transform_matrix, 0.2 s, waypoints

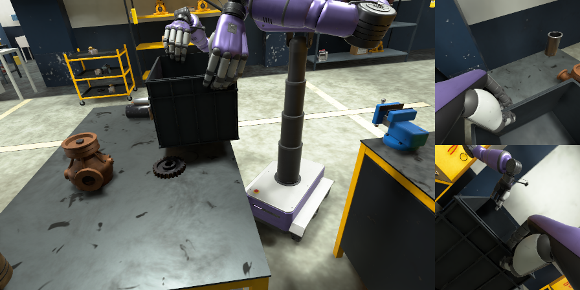R 544 -454 1266, 46 16 -87, 60 66 44, 1, tips 26 70 217, 36 96 220, 7 99 219, -21 104 213, -49 96 191. L 803 -25 1265, 12 -39 -91, -72 -67 19, 0, tips 26 -69 217, 38 -94 219, 7 -96 218, -22 -96 212, -48 -93 190. Camera 1525 625 1539, -65 -57 -50, -63 77 -7
right matrix: -0.650 0.604 0.460 0.544 0.730 0.665 0.158 -0.454 -0.210 0.439 -0.874 1.266; gripper: 0.001; thumb: 0.026 0.070 0.217; index: 0.036 0.096 0.220; middle: 0.007 0.099 0.219; ring: -0.021 0.104 0.213; little: -0.049 0.096 0.191
left matrix: 0.686 -0.718 0.119 0.803 -0.631 -0.669 -0.393 -0.025 0.362 0.195 -0.912 1.265; gripper: 0.000; thumb: 0.026 -0.069 0.217; index: 0.038 -0.094 0.219; middle: 0.007 -0.096 0.218; ring: -0.022 -0.096 0.212; little: -0.048 -0.093 0.190

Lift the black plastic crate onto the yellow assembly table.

right matrix: -0.652 0.617 0.441 0.514 0.732 0.665 0.152 -0.489 -0.199 0.421 -0.885 1.259; gripper: 0.000; thumb: 0.030 0.103 0.203; index: 0.035 0.076 0.212; middle: 0.007 0.090 0.215; ring: -0.021 0.100 0.211; little: -0.049 0.095 0.190
left matrix: 0.689 -0.718 0.103 0.772 -0.632 -0.664 -0.400 -0.060 0.356 0.210 -0.911 1.260; gripper: 0.001; thumb: 0.030 -0.101 0.204; index: 0.036 -0.077 0.212; middle: 0.007 -0.086 0.213; ring: -0.021 -0.092 0.211
